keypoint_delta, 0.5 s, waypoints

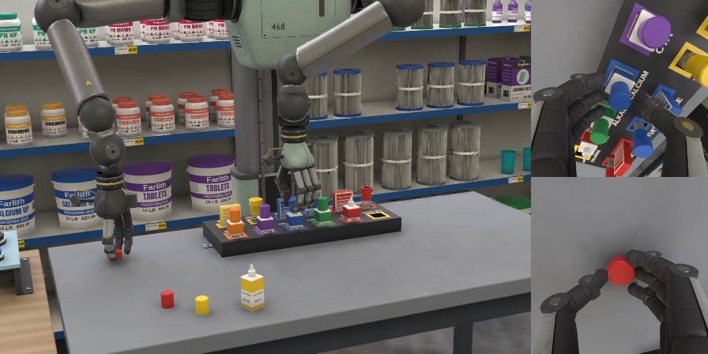R -356 580 1610, 0 100 -1, 7 1 100, 29, tips 0 -22 145, 23 17 145, 0 25 147, -23 17 146. L 56 508 1717, 0 100 -1, -64 0 77, 35, tips 0 27 145, 23 -24 147, 0 -26 147, -23 -24 146. Base. Camera 608, -1 25 97, 100 3 0

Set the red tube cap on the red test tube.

R499466501502501514500501484t500502500i500502501m500493499r500502501 L502500499476499443521500558t500501500i500499500m500500500r500499500 B500500500
